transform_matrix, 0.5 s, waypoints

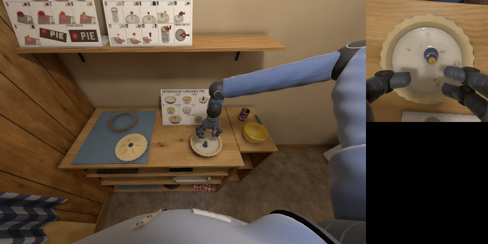R 620 -174 136, 0 -1 -100, -1 100 -1, 47, tips 0 -36 159, 15 34 160, -15 34 161. Base. Head 0 49. Camera 136 -7 837, 66 0 -75, 0 -100 0
matrix: -1.000 -0.012 -0.004 0.620 -0.012 1.000 -0.009 -0.174 0.004 -0.009 -1.000 0.136; gripper: 0.047; thumb: 0.000 -0.036 0.159; index: 0.015 0.034 0.160; middle: -0.015 0.034 0.161
base: 0.000 0.000 0.000
head: 0.000 0.848

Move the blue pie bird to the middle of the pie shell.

matrix: -1.000 -0.012 -0.002 0.603 -0.012 1.000 -0.010 -0.167 0.002 -0.010 -1.000 0.083; gripper: 0.040; thumb: 0.000 -0.032 0.159; index: 0.015 0.031 0.159; middle: -0.015 0.032 0.160
head: 0.001 0.847
